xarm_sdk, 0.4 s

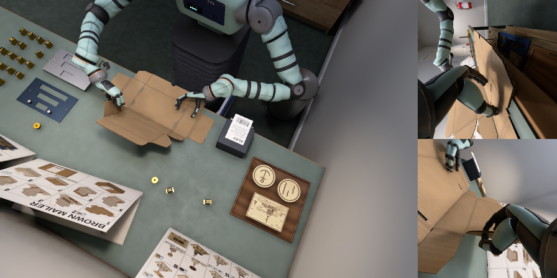R 608 -99 93, 42 30 -86, 4 94 34, 0, tips 12 26 91, 17 37 89, 5 39 55. L 453 111 8, 74 -5 -67, -2 100 -10, 57, tips 3 -6 104, 13 -76 104, 3 -76 105. Base. Camera 888 358 1022, -34 -10 -93, -47 88 8
right.set_servo_cartesian([608.4, -99.5, 92.9, 158.1, 22.3, 168.7])
right.set_gripper_position(0)
right.move_thumb(11.8, 25.9, 91.5)
right.move_index(17.1, 37.2, 89.0)
right.move_middle(5.4, 38.6, 55.2)
left.set_servo_cartesian([453.0, 111.0, 8.1, -171.8, 47.1, -173.0])
left.set_gripper_position(602)
left.move_thumb(3.0, -6.2, 103.7)
left.move_index(12.6, -75.8, 104.3)
left.move_middle(2.8, -75.9, 105.0)
base.move(0.0, 0.0, 0.0)

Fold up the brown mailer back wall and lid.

right.set_servo_cartesian([637.2, -107.4, 75.2, 142.4, 18.4, 167.8])
right.move_thumb(16.8, 38.9, 84.5)
right.move_index(18.1, 31.2, 84.9)
right.move_middle(5.4, 38.5, 53.0)
left.set_servo_cartesian([457.6, 112.2, -4.4, -173.2, 46.1, -173.6])
left.set_gripper_position(632)
left.move_thumb(12.7, -3.3, 104.8)
left.move_index(17.7, -75.7, 105.1)
left.move_middle(3.5, -75.4, 105.0)
